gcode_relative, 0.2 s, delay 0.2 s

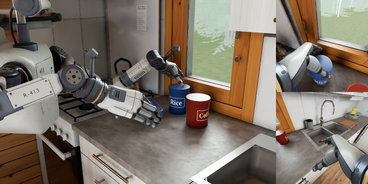R 438 -193 238, 22 56 -80, 97 -19 13, 96, tips 15 -12 123, 21 103 125, 4 106 126, -12 107 122, -28 104 103. L 601 410 165, 60 8 -80, -3 -99 -13, 96, tips 15 12 123, 21 -102 126, 4 -104 125, -12 -104 121, -28 -103 103. Camera 507 -868 534, -9 94 -32, 100 9 -2

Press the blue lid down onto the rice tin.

T2 G91 G1 X-0.9 Y-1.8 Z0.1 A0.2 B0.5 C0.5 S72.5
T2 M100 (thumb) 0.0 -7.8 0.5
T2 M100 (index) -0.1 0.8 0.0
T2 M100 (middle) 0.0 1.2 -0.3
T2 M100 (ring) 0.0 2.4 0.4
